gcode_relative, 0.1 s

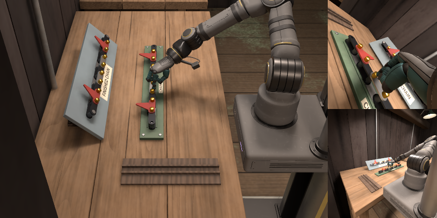R 453 -159 66, 29 17 -94, 81 48 34, 0, tips 18 37 67, 15 40 105, 5 37 62. Base. Camera 416 975 984, 0 -74 -67, -100 0 0

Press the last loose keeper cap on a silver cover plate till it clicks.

G91 G1 X-0.6 Y-0.2 Z5.7
M100 (index) -0.2 1.0 -0.3
